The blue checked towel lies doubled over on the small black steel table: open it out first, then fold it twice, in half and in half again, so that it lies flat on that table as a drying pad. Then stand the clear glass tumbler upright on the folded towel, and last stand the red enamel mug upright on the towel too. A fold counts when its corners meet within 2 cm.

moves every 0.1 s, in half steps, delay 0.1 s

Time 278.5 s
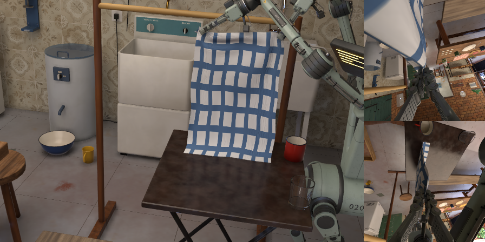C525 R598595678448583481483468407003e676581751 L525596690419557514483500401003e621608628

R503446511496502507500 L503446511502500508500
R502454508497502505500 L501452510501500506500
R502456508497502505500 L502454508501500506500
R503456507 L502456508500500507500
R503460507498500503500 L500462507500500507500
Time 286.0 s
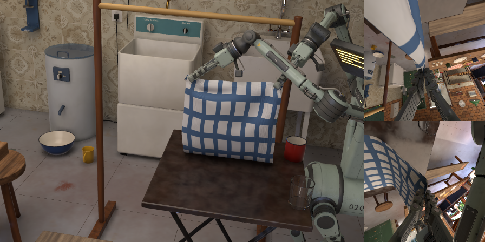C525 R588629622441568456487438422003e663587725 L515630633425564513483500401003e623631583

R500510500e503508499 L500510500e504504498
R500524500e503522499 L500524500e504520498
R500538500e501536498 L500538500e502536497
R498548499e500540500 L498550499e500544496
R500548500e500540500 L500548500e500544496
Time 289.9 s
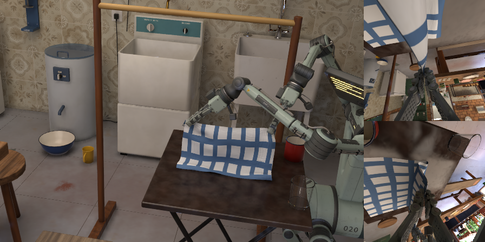C525 R591678631459584466483456412003e654622728 L516679643433572518482507402003e620666583

R511548547528494485500e485512493 L509550550512500491500
R511548547529496483500e485514490 L509548550515500491500
R511544547529498483500e487512483 L510546551517502492500
R509544546530498486500 L509544550517502492500
R509542543530498486500 L508542547517502492500
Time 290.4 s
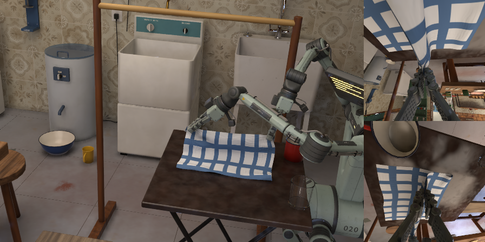C525 R594691644473596489482484403003e651626725 L519692657439574528483523404003e617671585

R509536539529500487500 L507536542516502493500
R508530533524500489500 L507530535513502494500
R506524528519500493500 L507524530511500493500
R505520526516500493500 L505522529511500493500
R506520525518500494500 L505518526512502496500
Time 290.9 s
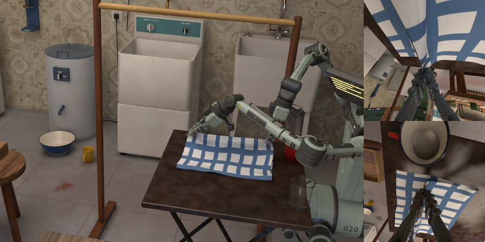C525 R596699653482598510482507402003e648629720 L521700667444574538484536408003e615676587

R504518524516500493500 L504518524512502496500
R504516519513500494500 L503516521509502496500
R503508511509500496500 L502510513
L501504503503500499500
R500500500
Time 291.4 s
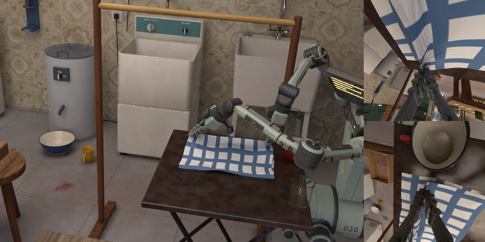C525 R596702657486597520483517403003e647630718 L522704671447572544484542411003e615679587

hold
hold
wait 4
R503502514504500500500 L501500510
R506504525507500500500e508490505 L502502520
R505504529509500501500 L502504523
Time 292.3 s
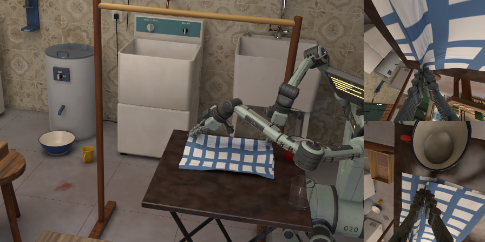C525 R597703659486597522483519403003e648629718 L522704672447572544484543411003e614679588

R505506526509500501500 L502506520
R504512519 L502512513
R502516508 L501518506e500498500
R502518501498500499500 L500518500496500500500
R501516498494500501500 L498514499490500501500
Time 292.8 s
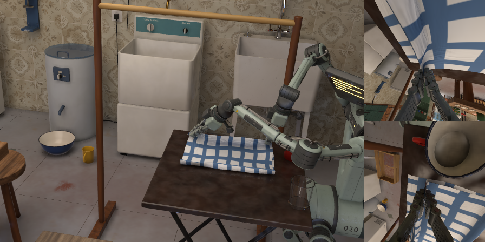C525 R598706664486596526483523404003e648629720 L522707676447572544484542411003e613679590

R501512498492500502500 L500512500485500502500
R499512497491500504500 L500510500482500503500
R499512497489500503500 L500508500482500503500
R500512496489500503500 L498510499480500502500
R500514496489500503500 L499510502480500502500
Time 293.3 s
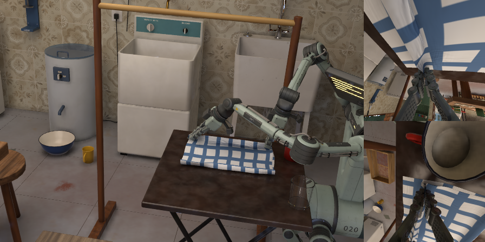C525 R598709663483597518482515403003e648628725 L522710676445577532483527405003e612676594

R499510497489500503500 L500508500483500501500
R501508498 L500504500490500501500
hold
R501504498
hold
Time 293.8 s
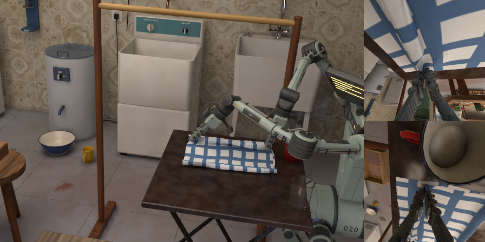C525 R598711663482598512482509402003e647628728 L522711676444580524483517403003e611674597

hold
R499488490497500501500 L500488486499500502500
R499472483494500501500e509492496 L498474473496500502500
R498464477494500501500e511490493 L497464467496500502500
R497462475493500503500 L497466467496500502500
R497464467488500504500 L495466462495500504500
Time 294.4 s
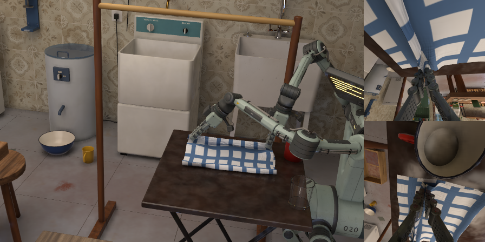C525 R597705659481598508482505402003e649627726 L522705671443579522483515403003e612672594

R497462463482500506500 L495462455496500507500
R496456457478500510500 L494456449496500507500
R496452450475500510500 L495454443494498506500e518482476
R495452447472502511500 L497452441494498506500e521480473
R495452447474502512500 L494454442496500507500e521482473
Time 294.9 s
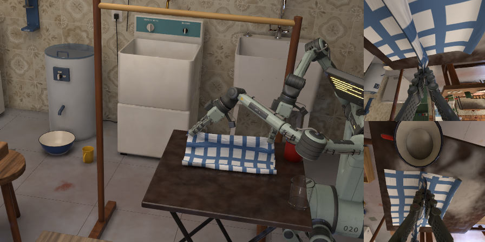C525 R596693647474596490482485403003e651625729 L520694657439577518482510402003e617668587

R496458453478500510500 L494458449496500507500e515488479
R497464460480502509500 L495462455496500507500
R497468463479502511500 L497468460495500504500
R497470463479502511500 L497470460495498504500
R496470465480504509500 L495468462497498505500
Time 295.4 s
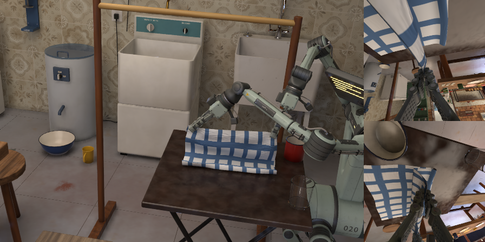C525 R595682635464589471483463409003e654622730 L519683643435574516482505402003e621666582

R497468463480504509500e518488494 L495466459497500505500
R497470463481502512500 L496468457497500505500
R497470463481502512500 L498468461497500505500
R498474468483504508500 L497472467497500505500
R499478476486502508500 L496478472
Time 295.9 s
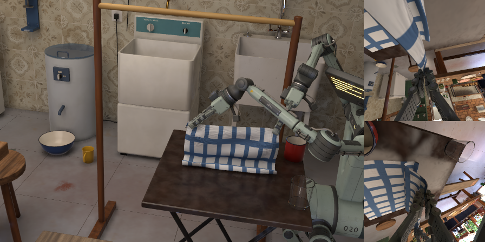C525 R594674625455578457485446417003e658619728 L518674633431571514482501402003e624665578

R500486486 L497486482
R498496496497500501500 L499496494499500502500
hold
hold
hold
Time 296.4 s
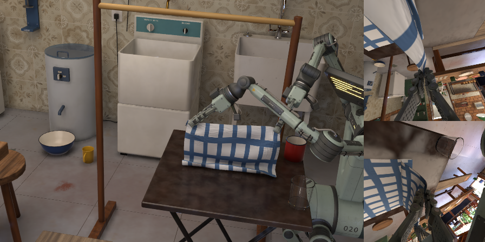C525 R594671622453575454486441420003e658619728 L518672629430570513482500402003e624665578

hold
hold
hold
hold
hold
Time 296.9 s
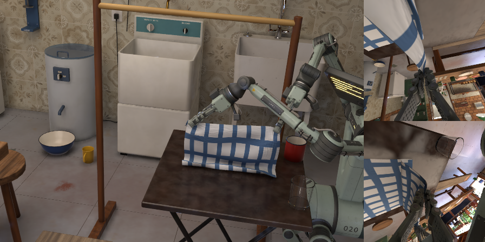C525 R594672622453575454486441420003e658619728 L518672629430570513482500402003e624665578

hold
hold
hold
hold
hold
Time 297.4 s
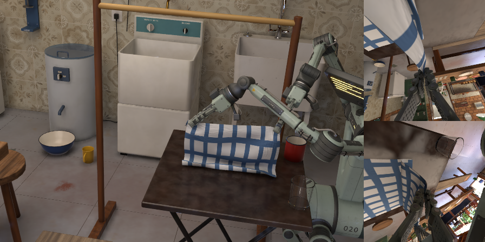C525 R594672622453575454486441420003e658619728 L518672629430570513482500402003e624665578

R500482496499502502500 L500482496e503486502
R500466493498502503500 L498466492501500503500
R501460494496502502500 L499458490
R500462493496502502500 L497464489501500503500
R498462492498502503500 L497464489500500504500
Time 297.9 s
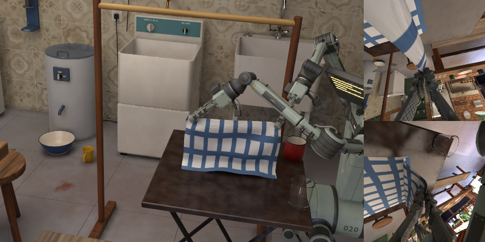C525 R594665621451573453485440422003e660618727 L518665628429570513482500402003e625661579

R500466493498502503500 L499466490
R499482497 L499480494
R500494500499500502500
hold
R500500500
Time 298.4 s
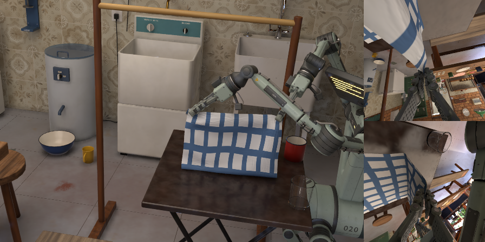C525 R594659620449572453486438422003e661617726 L517660626428568513482500402003e625660580

hold
hold
hold
hold
hold
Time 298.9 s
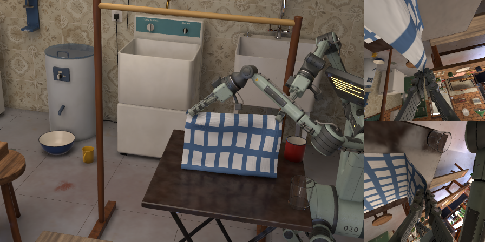C525 R594659620449571453486438423003e661617726 L517660626428568513482500402003e625660580

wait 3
R501520506504498498500 L501520510
R502540513508498495500 L502540523499500497500
R501552522509498494500 L503554533499500494500
R502554527511496493500e493506512 L505556538501500494500e494510501
R503552537518496490500 L504554543506500494500
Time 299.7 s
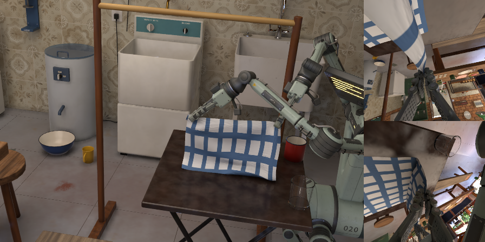C525 R594669624453577456485444418003e658619728 L518670633430571513482500402003e624663580

R504552543525496487500 L505552545511500493500
R504550547528496485500 L506552551512500491500
R504548547528496485500 L506550551511500493500
R504548547530496486500 L506548551513502494500
R504548547532498487500 L504548550514502492500
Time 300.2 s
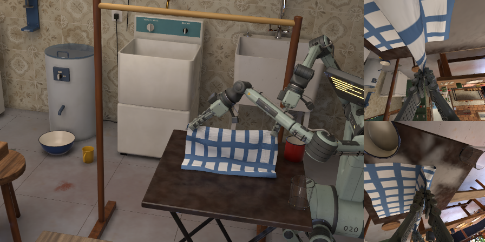C525 R595683637465591476483469406003e653623728 L520684646435573521482513402003e621668581

R503546544532498487500 L504548550515502491500
R504544543530498486500 L505546553517502492500e489516510
R503540540529500487500e493512470 L505542548517502492500e490514508
R503536537528500489500e495510466 L504536543517502492500
R503530530524500491500 L502530534514500492500
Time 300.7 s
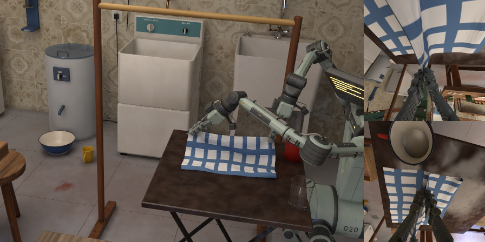C525 R596695648477597503482499402003e651626721 L521696660442574533483529406003e618673584

R501526524520500491500 L502526527511500493500
R500522523518500494500 L503520525512502496500
R502520520518500494500 L503520525512502496500
R503518518516500493500 L502518523510502495500
R502516515513502494500 L502516520509502496500
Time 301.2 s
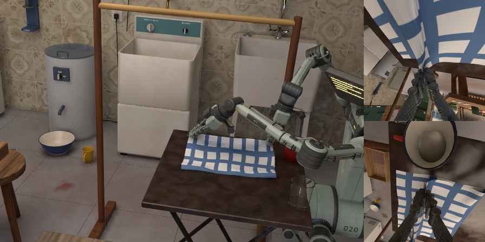C525 R596701655484597520483517403003e649630715 L521703667446573542484540410003e616677585

R501508510508502498500 L501510510506500499500
L501502503503500499500
hold
hold
hold
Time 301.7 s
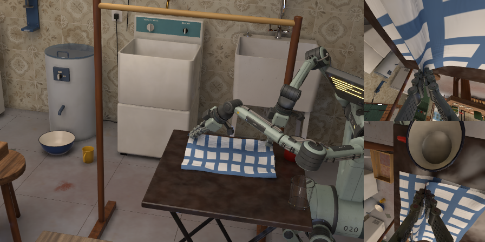C525 R597702656485596523482520404003e648631714 L521704668447572544484542411003e616678585

hold
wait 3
R501510503506500499500 L501508506
R500518507509500496500 L501514510
R500522507508500498500 L501518510
R500520507507500500500 L501516510497500501500
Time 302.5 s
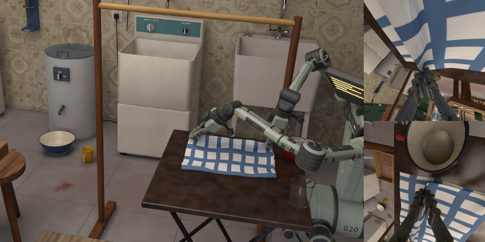C525 R597705657486595528483525405003e647632712 L522706670447572544484542411003e615679586

R502518504e486514500 L502514508494500501500
R501516503e482516510 L502514508492500502500
R500514507494500501500 L502512508487500502500
R503512511489498503500 L502510508483500501500
R503510514486500503500 L501506510482500503500
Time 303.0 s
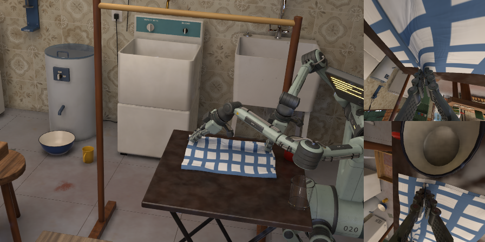C525 R597709659485595526483523404003e645634717 L522710672446576537483533407003e614678589

R503510514485500502500 L499508509480500502500e491478525
R503508514483500504500 L501506510480500502500
R503508514485500505500 L502504508483500501500
R503506507492500502500 L501504506490500501500
hold
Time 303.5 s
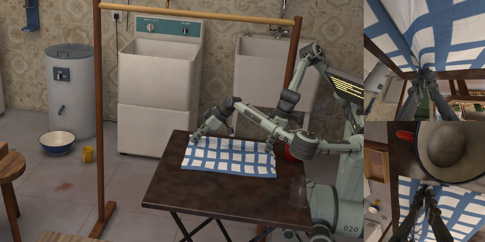C525 R598711662481597514482510402004e645630728 L523711674444580524483518403003e611674595

hold
R500504500 L500502500
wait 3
L498502499
hold
hold
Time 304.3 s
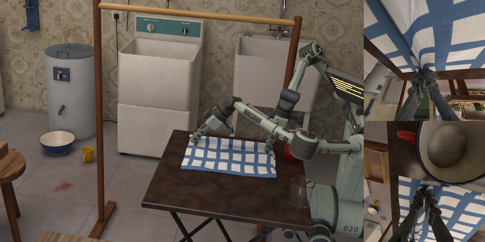C525 R598711662481597514482510402004e645631728 L522712674444579524483518403003e611674595

hold
L501496506500500500511
L504494512500500500525
L504494517
L504496517500500500539
L502496515
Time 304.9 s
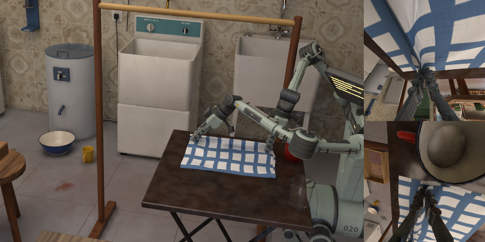C525 R598711662481597514482510402004e645631728 L523711677444579524483518403008e611673597

L502498515500500500540
L502500515500500500529
L502498513498500499522
L501484506492500497500
L501470503487502494500
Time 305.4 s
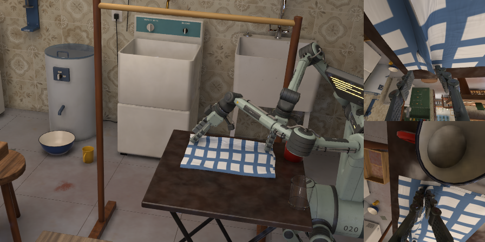C525 R598711662482597514482510402004e645631728 L524709681445580523483516403060e610672601

L501456503483502494500
L500450500481500493500
L502456501483500494500e500462545
L500468500486500496500e501470536
L500484500492500497500
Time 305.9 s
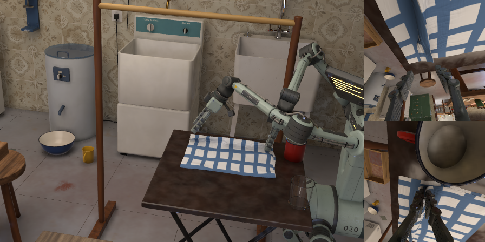C525 R598711662482597514482510402004e645631728 L524698681450586511482502402060e609663612

hold
hold
L498500499
L499502497500500500484
L496510491499500494500
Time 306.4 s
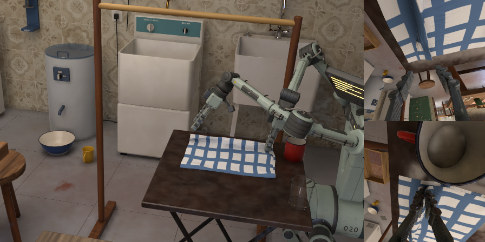C525 R598711662482597514482510402004e645631728 L524697681451587509482500402060e609663613

L493520484498500487500
L493524481498500485500
L494524480500500486500
L496526483499500490500
L496528488498500492500
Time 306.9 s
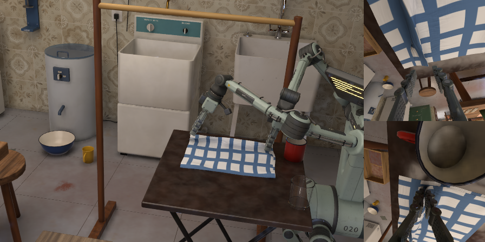C525 R598711662482597514482510402004e645631728 L523703676461592508482501402044e608666615

L496528495
L498528499
L500528500
L500524500
L501514498
